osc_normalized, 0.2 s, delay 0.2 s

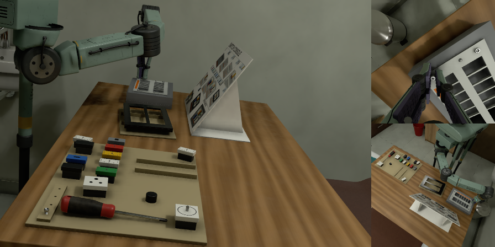R 331 619 70, 0 1 -100, 95 -30 0, 7. Base. Camera 939 -1144 454, -21 93 -29, 95 26 14

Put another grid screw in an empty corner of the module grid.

[0.009, -0.008, -0.006, 0.003, 0.013, -0.632, 1.00, 0.000, 0.000, 0.000]
